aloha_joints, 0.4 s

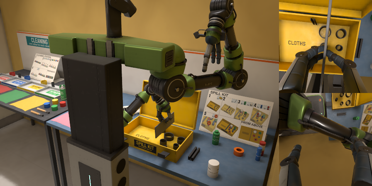R joints 29 79 128 20 115 -14, 234 -344 1460, 0 0 -100, 100 0 0, 126, tips 0 -75 146, 12 74 147, -12 74 147. L joints -29 6 123 28 -95 125, 461 -29 998, 26 0 -97, 0 -100 0, 0, tips 0 8 144, 12 -9 147, -12 -9 146. Torso joints 653. Base. Camera -759 -637 1736, 78 51 -38, 54 -84 -1
[-0.506, 0.108, 2.150, 0.486, -1.663, 2.178, 0.00, 0.000, 0.008, 0.144, 0.012, -0.009, 0.147, -0.012, -0.009, 0.146, 0.501, 1.384, 2.234, 0.348, 2.005, -0.246, 1.00, 0.000, -0.075, 0.146, 0.012, 0.074, 0.147, -0.012, 0.074, 0.147, 0.653, 0.000, 0.000, 0.000]

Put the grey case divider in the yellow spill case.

[-0.349, 0.031, 2.209, 0.566, -1.714, 2.063, 0.00, 0.000, -0.019, 0.128, 0.012, 0.014, 0.134, -0.012, 0.015, 0.133, 0.503, 1.383, 2.234, 0.349, 2.006, -0.246, 1.00, 0.000, -0.075, 0.146, 0.012, 0.074, 0.147, -0.012, 0.074, 0.147, 0.653, 0.000, 0.000, 0.000]
